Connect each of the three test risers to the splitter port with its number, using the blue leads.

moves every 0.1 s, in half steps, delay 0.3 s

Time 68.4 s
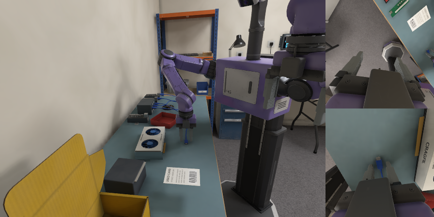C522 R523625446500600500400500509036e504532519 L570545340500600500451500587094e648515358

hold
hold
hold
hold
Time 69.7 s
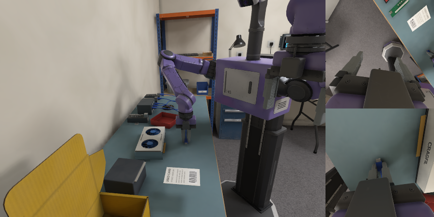C522 R523625446500600499401500510016e504533519 L570545340500600500451500587094e648515358

R477398542502572498500e531436564
R468416555502574498500e532448576
R456448576502574500500e529470590
R445472595502574500500e528490602
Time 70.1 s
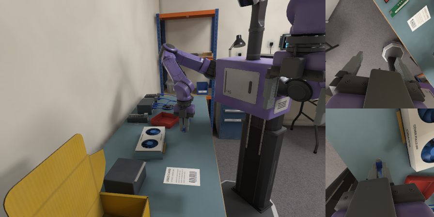C522 R521610450500600499406500534016e507523527 L570545340500600500451500587094e648515358

R438492607502574500500e527508608
R437500611500574500500e531518610
R435506614502574500500e533528608
R437506611502576500500e536538603
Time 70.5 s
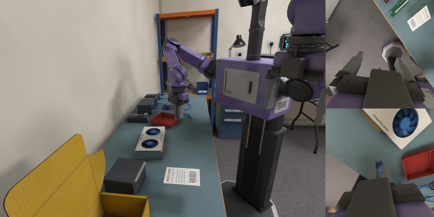C522 R514598462500600499430501572016e512517542 L570546340500600500451500587094e648515358

R435506614502574500500
R435508612502572500500
R440522603502564500500
R447540592502552500500e527580564
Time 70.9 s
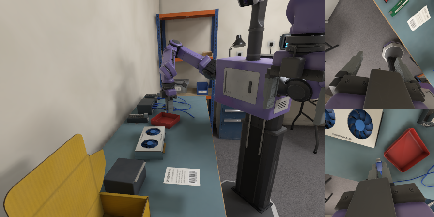C522 R503598481500600499468501595016e518521561 L570545340500600500451500587094e648515358

R458566574502534500500e516592549
R467582559
R477578540
R486558527502502502500
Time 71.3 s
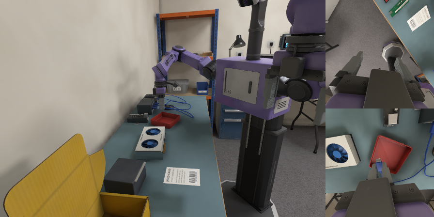C522 R493601499500600499507501600016e525532576 L570545340500600500451500587094e648515358

R493530513
R498514506
hold
hold
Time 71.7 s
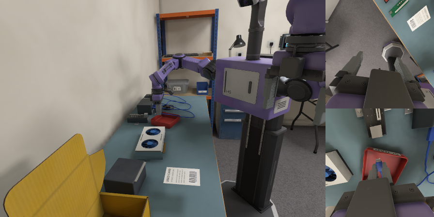C522 R488614507501600499515501599016e526544581 L570545340500600500451500587094e648515358

hold
hold
hold
hold
hold
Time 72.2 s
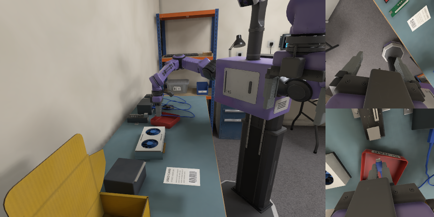C522 R488616508500600500515500599016e526544581 L570545340500600500451500587094e648515358

R463500509
R431500517
R429504518
R457508509
R484508503
hold
R498500502
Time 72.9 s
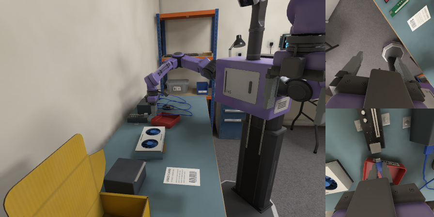C522 R479616511501600500515500599016e524541578 L570545340500600500451500587094e648515358

R494500500
R490500501
R486500501
R484500503
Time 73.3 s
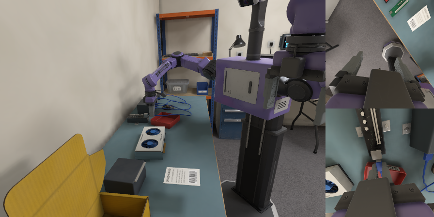C522 R477617511500600500515500599016e523540578 L570545340500600500451500587094e648515358

R480500504
R472502504
R466502505
R468502507
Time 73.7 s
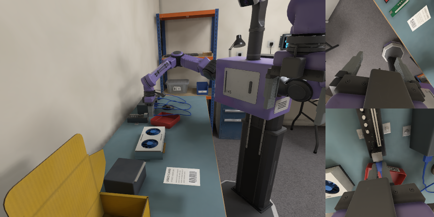C522 R476617511501600500515500599016e523539577 L570545340500600500451500587094e648515358

hold
R484502503
R494502502
R498502502
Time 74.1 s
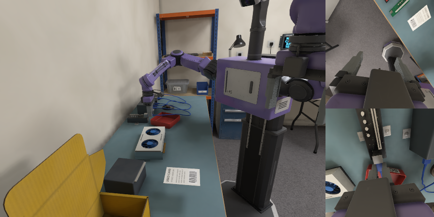C522 R474617511502600499515500599016e521538575 L571545340500600500451500587094e648515358

R502502500
hold
hold
R502500500
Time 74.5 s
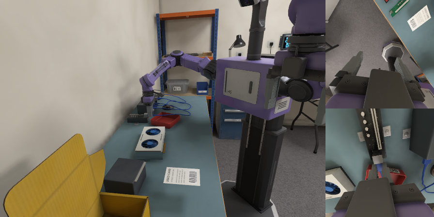C522 R474617511501600500515500599016e522538576 L570545340500600500451500587094e648515358

hold
hold
R502500500500500500514
hold
hold
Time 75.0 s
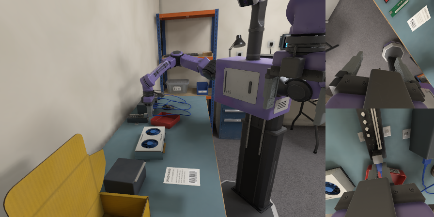C522 R474617511500600500515500599016e522539576 L570545340500600500450500587094e648515358

R500500500
R500498500
R504490500
R510476499500500500503e509508511
R522454496e513510515
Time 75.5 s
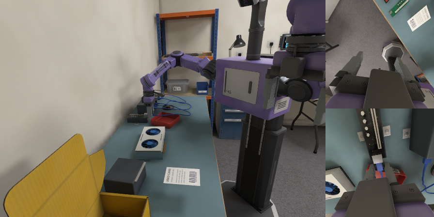C522 R474617511500600500515500599030e523539576 L570545340500600500451500587094e648515358

R534432495500500500509e520512521
R548416492e522520524
R556408492500500498507e520528523
R559408491e516528519
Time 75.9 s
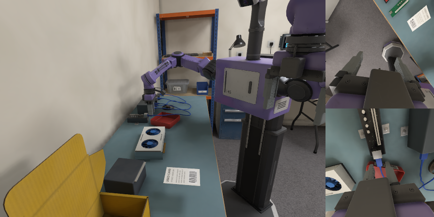C522 R477612511500600500515500599040e524540578 L570545340500600500451500587094e648515358

R558412493502500498503e509522511
R546430494502500500500e504508504
R532450495
R518474497
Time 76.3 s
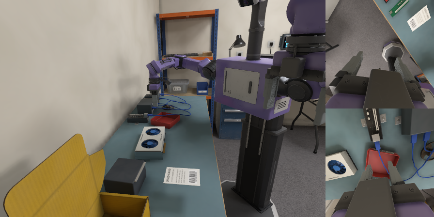C522 R486596509500600499515501599050e528544582 L570545340500600500451500587094e648515358

hold
hold
hold
hold
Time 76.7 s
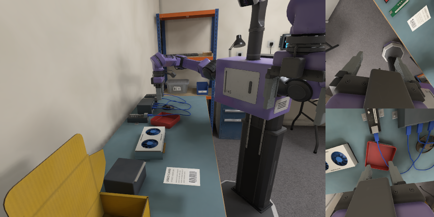C522 R492588509499600500516500599050e529545583 L570545340500600500451500587094e648515358

hold
R500498500
hold
hold
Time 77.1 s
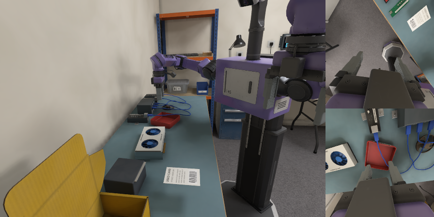C522 R492588509500600500516500599050e528545583 L570545340500600500451500587094e648515358

hold
hold
hold
hold
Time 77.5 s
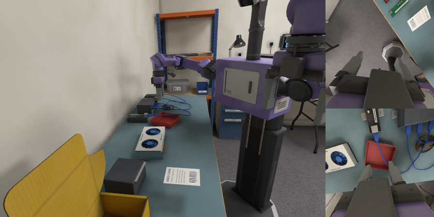C522 R492588509500600500516500599050e528545583 L570545340500600500451500587094e648515358

done
